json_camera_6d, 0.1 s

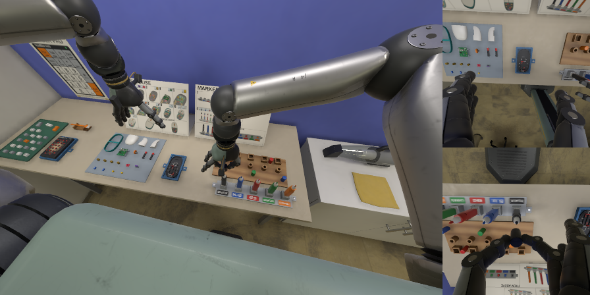R 15 72 579, 1 57 82, -100 -7 5, 14, tips 0 -17 145, 23 84 143, 0 15 146, -23 79 145. L -286 -95 533, 0 58 81, 98 17 -12, 126, tips 0 76 145, 23 -74 147, 0 -74 147, -23 -74 147. Base. Camera 707, 0 -58 -81
{"right": {"position": [0.015, 0.072, 0.579], "rotation": [-0.085, 0.816, -0.572, -0.996, -0.067, 0.054], "gripper": 0.014, "thumb": [0.000, -0.017, 0.145], "index": [0.023, 0.084, 0.143], "middle": [0.000, 0.015, 0.146], "ring": [-0.023, 0.079, 0.145]}, "left": {"position": [-0.286, -0.095, 0.533], "rotation": [0.208, -0.795, 0.570, 0.978, 0.172, -0.118], "gripper": 0.126, "thumb": [0.000, 0.076, 0.145], "index": [0.023, -0.074, 0.147], "middle": [0.000, -0.074, 0.147], "ring": [-0.023, -0.074, 0.147]}, "base": [0.000, 0.000, 0.000]}

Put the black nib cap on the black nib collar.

{"right": {"position": [0.012, 0.084, 0.575], "rotation": [-0.160, 0.803, -0.575, -0.987, -0.126, 0.099], "gripper": 0.000, "thumb": [0.000, -0.007, 0.141], "index": [0.023, 0.083, 0.143], "middle": [0.000, -0.001, 0.140], "ring": [-0.023, 0.080, 0.144]}, "left": {"position": [-0.286, -0.095, 0.534], "rotation": [0.208, -0.795, 0.570, 0.978, 0.172, -0.118], "gripper": 0.126, "thumb": [0.000, 0.076, 0.145], "index": [0.023, -0.074, 0.147], "middle": [0.000, -0.074, 0.147], "ring": [-0.023, -0.074, 0.147]}, "base": [0.000, 0.000, 0.000]}
